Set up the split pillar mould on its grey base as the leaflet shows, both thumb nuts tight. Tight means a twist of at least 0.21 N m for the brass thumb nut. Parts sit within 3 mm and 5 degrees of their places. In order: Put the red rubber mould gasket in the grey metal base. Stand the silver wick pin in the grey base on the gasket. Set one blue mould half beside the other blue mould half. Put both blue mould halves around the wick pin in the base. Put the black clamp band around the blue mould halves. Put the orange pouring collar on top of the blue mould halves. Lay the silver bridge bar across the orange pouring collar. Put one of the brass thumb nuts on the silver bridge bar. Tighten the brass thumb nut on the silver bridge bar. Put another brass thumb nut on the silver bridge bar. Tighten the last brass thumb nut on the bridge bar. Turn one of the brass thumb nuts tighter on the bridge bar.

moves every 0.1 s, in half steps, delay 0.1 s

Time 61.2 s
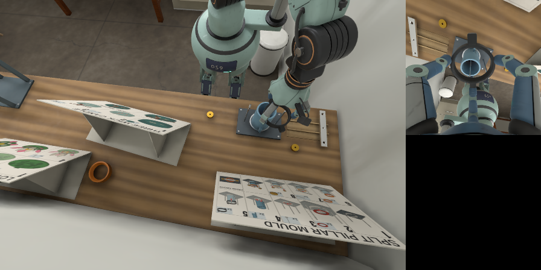C570 R551628318500600500407500537085t500447647i544524647m457524647e523520387

R503512556502534499500
R502534546502528499500
R502546531502520499500
R502544514
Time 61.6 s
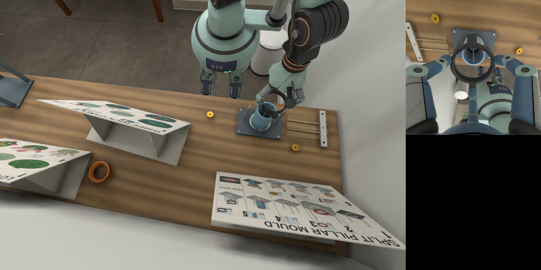C570 R551631330500600500420500560085t500447647i544524647m457524647e522517394

R501532502
R500516500
hold
hold
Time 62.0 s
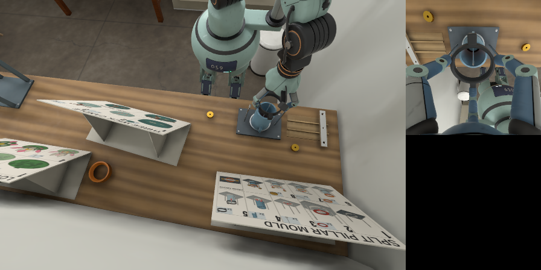C570 R552638331500600500422500563085t500447647i544524647m457524647e523518391

hold
hold
R497516499498502501500
R497532499
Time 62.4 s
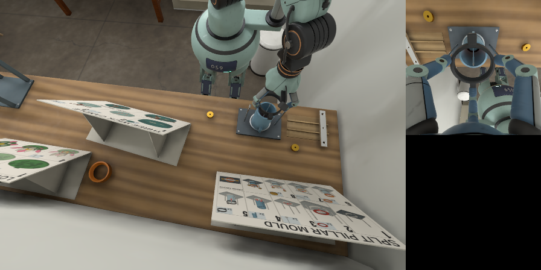C570 R552639331500600500422500563085t500447647i544524647m457524647e523518391

R499536498498502501500
R500534500
R500528500
R500522500
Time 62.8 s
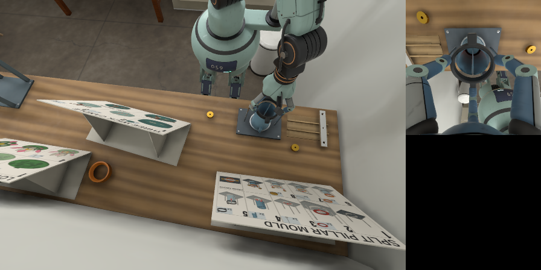C570 R551646331500600499423500564085t500447647i544524647m457524647e525520387

R500526500
R500534500
R500542500
R500546500
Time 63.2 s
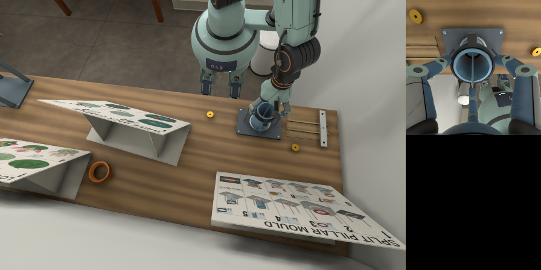C570 R551653331500600499423500564085t500447647i544524647m457524647e527523383

R500542500
R500536500
R500522500
hold
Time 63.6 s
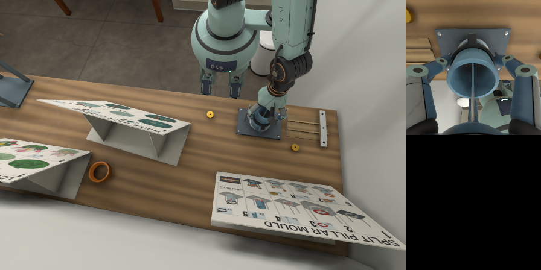C570 R551661331500600499423500564085t500447647i544524647m457524647e529526376

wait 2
Rt500504500i493497499m507497499
Rt500499500i500500501m500500501
Rt500498500i502501500m498501500
Rt500496500i503502500m497502500
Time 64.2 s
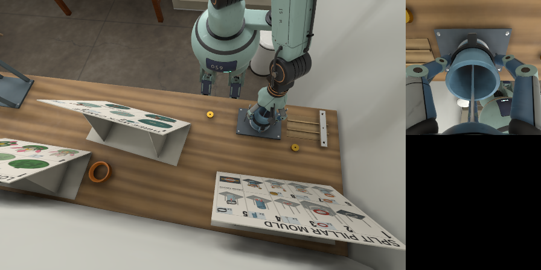C570 R551662331500600499423501564087t500447647i545525647m456524647e529527376

Rt500494500i505503500m493504500
Ri505503500m494504500
Rt500499500i503503500m496503500
hold
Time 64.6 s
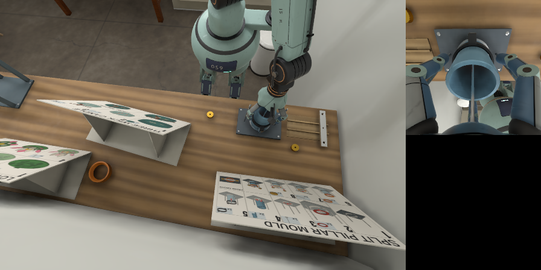C570 R551662331500600499423501564099t500441647i549527647m450527647e529527376

Rm500501500
hold
hold
hold
R500486500
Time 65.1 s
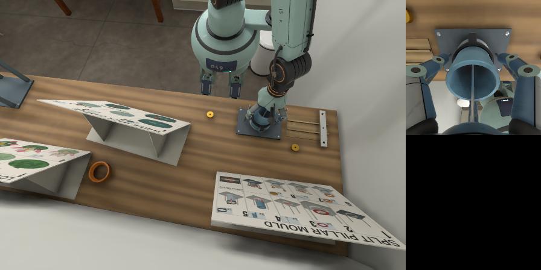C570 R551662331500600499423501564100t500442647i550529647m450529647e529527376

R500468500
R498446501
R498428501502500499500
R500414500
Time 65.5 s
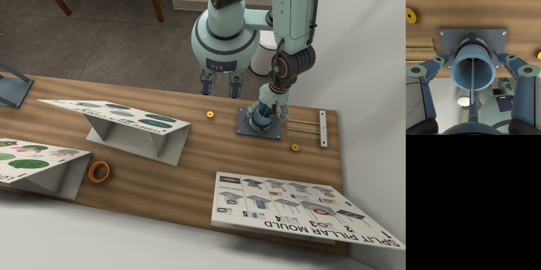C570 R551655331500600499423501564100t500442647i550529647m450529647e527524380

R501408502
R501412502503500501500
R500420500
R499440498
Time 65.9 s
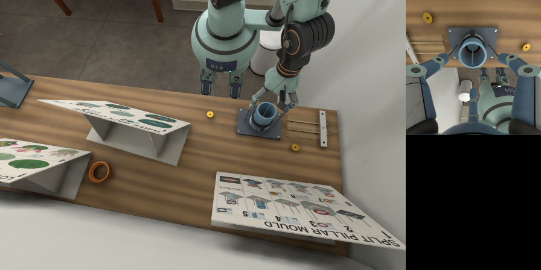C570 R551636332500600500423500564100t500442647i550529647m450529647e523518392

R499462498
R502482499
R502494499
hold
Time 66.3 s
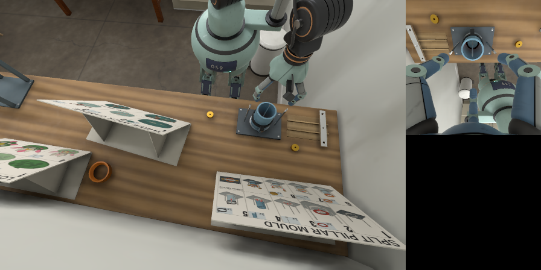C570 R551627331500600500423500564100t500442647i550529647m450529647e521516397

hold
hold
B501497500
B503491500
B505484500
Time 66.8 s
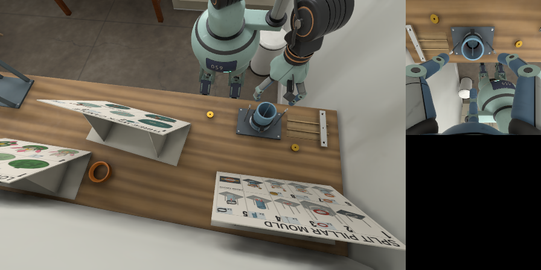C570 R551626331500600500423499564100t500442647i550529647m450529647e520516397

B506477500
B508473500
B509469500
B510467500
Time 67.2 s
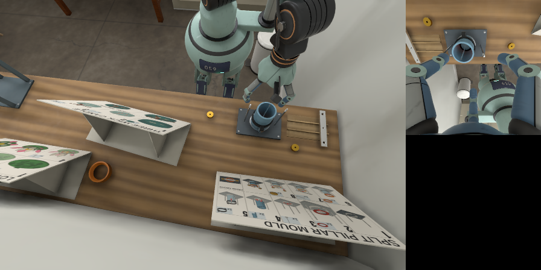C570 R542626330500600500423500564100t500442647i550529647m450529647e511516396

B510466499
R498500501 B510466499
B509467500
B508470500
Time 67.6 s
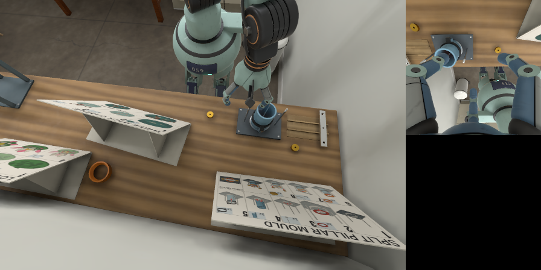C570 R526626328500600500423500564100t500442647i550529647m450529647e496516394

B507475500
B506480500
B505485500
B503492500
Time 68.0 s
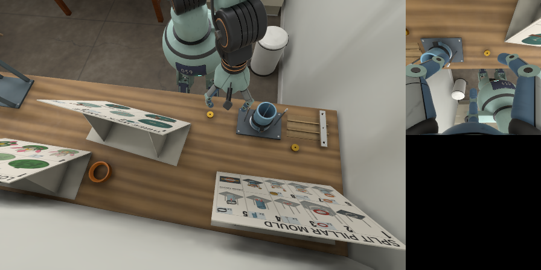C570 R514626327500600500423500564100t500442647i550529647m450529647e484516393

hold
hold
R488492495 B500500500
R467484488500498500500
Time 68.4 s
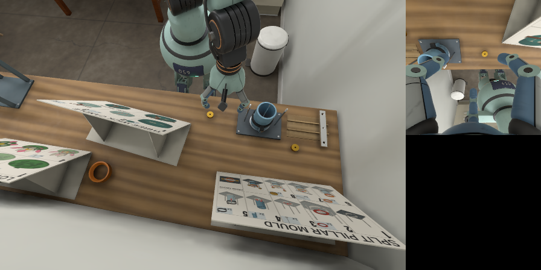C570 R512627326500600500423500564100t500442647i550529647m450529647e482516392

R443472479
R426462471500496500500
R417454464500494500500
R414452461
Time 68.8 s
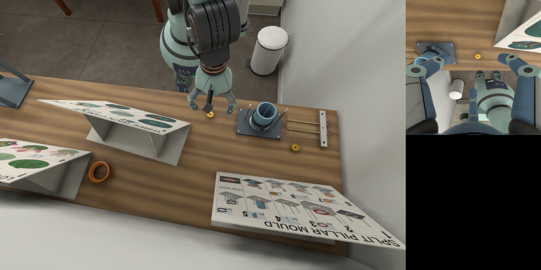C570 R501621322500600500422500563100t500442647i550529647m450529647e479515394

R414454456501496502500
R416454454501494502500
R419454450501494502500
R418454447499496503500
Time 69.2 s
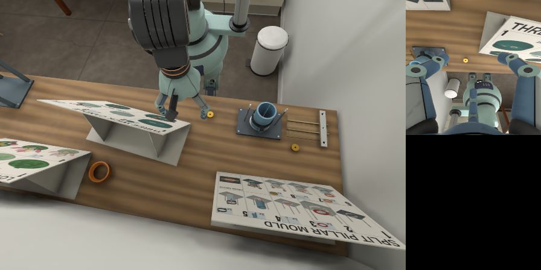C570 R483610312501600501420500560100t500442647i550529647m450529647e476516393

R415460445499496503500
R415466443499494503500
R414474442
R412482442500496500500
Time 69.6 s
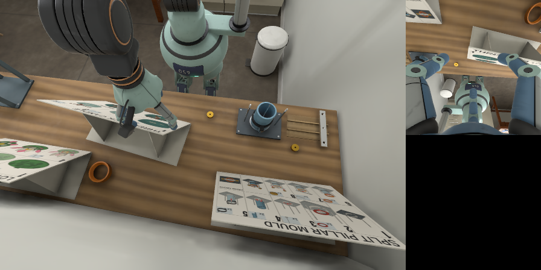C570 R464601300500600500417500556100t500442647i550529647m450529647e473519384

R410496443500494500500
R408508443
R408524450499496503500
R411538457499494503500
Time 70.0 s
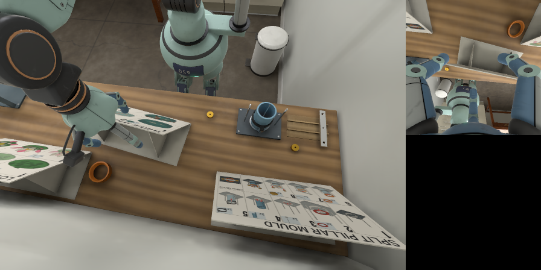C570 R445600287501600501416500554100t500442647i550529647m450529647e465526371

R415552464499494503500
R417562470498496501500
R421570477498496501500
R427576483499494503500
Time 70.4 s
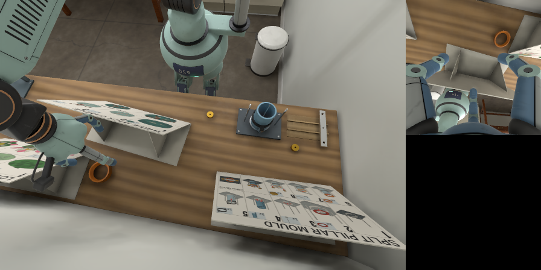C570 R426610279500600500414500550100t500442647i550529647m450529647e456537360

R432582490
R435584494500496500500
R436588497500494500500
R439590501498494501500
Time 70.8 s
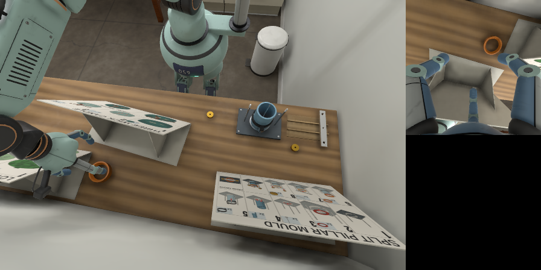C570 R410628276500600501412500547100t500442647i550529647m450529647e447547353

R440590503498496501500
R442588504499496503500
R446588503499496503500
R454582502498496501500
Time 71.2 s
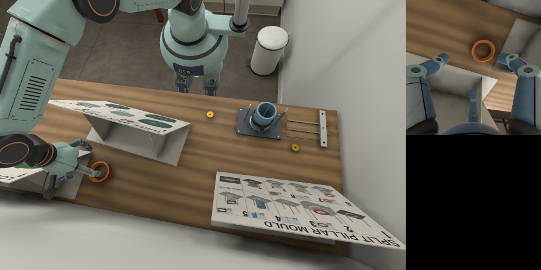C570 R397647277500600500410500544100t500442647i550529647m450529647e439558348

R471566501
R488544502
R498522501
R500508500
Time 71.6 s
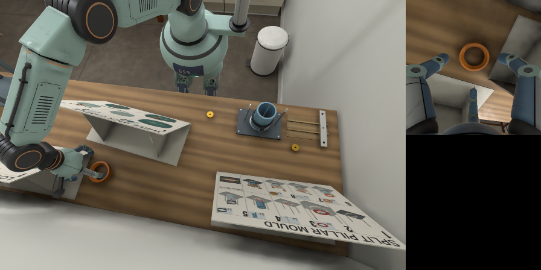C570 R390662277500600500409500542100t500442647i550529647m450529647e434567346

hold
hold
hold
R500502500500488500500
R500506500502474499500
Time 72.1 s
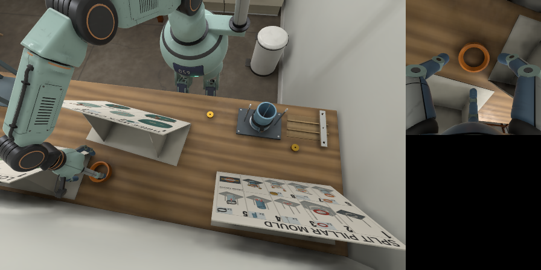C570 R390663277500600500409500541100t500442647i550529647m450529647e434568346

R497522499502466499500
R497538499500464500500
R498552501500478500500
R500558500500492500500
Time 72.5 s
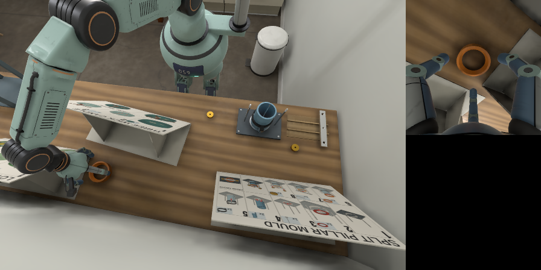C570 R390669277500600500402500518100t500442647i550529647m450529647e433571345

R500548500
R500532500
R500514500
R500504500
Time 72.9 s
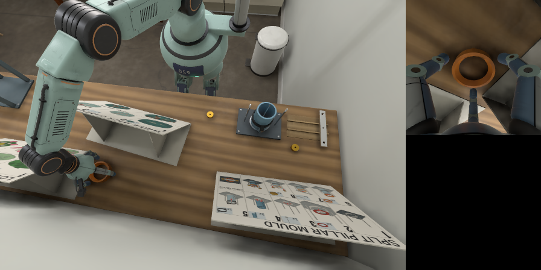C570 R390678277500600501401500517100t500442647i550529647m450529647e432577343

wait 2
Rt500506500i496498500m504498500
Rt500512500i491494500m510495500
Ri491494500m510495500
Rt500507500i490494500m510494500
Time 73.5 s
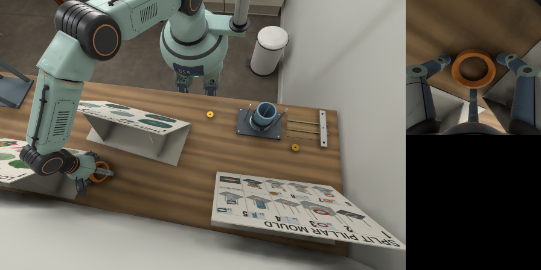C570 R390678277500600500401500517092t500447647i547527647m453527647e432577343

Rt500509500i490494500m510494500
Rt500501499i497499499m503498499
Rt500506498i492496498m508496498
Rt500510498i486492497m513493497
R500496500t500511498m514492497
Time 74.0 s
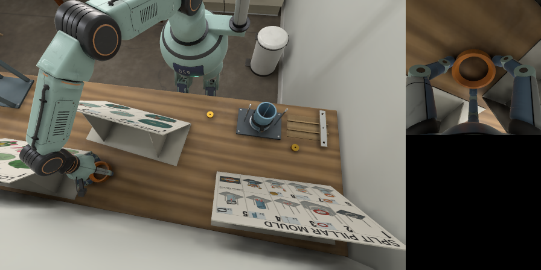C570 R390678277500600500401500517078t500453646i541523647m459523647e432577343

R502482499
R510468497500496500500
R535466493500484500500t500510499
R565470485500474500500
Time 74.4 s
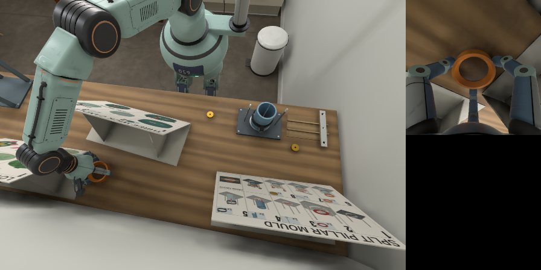C570 R391674277500600500401500516077t500454646i541523647m460523646e432574343

R584476479500466500500
R588484478500464500500
R588486480500464500500
R589484482500464500500
